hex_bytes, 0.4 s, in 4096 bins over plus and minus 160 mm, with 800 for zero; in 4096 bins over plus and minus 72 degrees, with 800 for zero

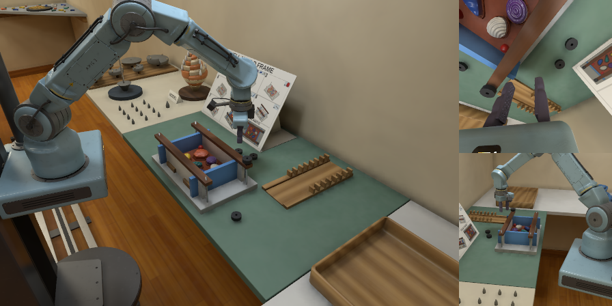R 34 512 906, -1 100 0, 3 0 100, 35. Base. Camera 657, 0 55 84, 100 0 0

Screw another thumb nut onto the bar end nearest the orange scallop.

81192880080B8043DF820800800800
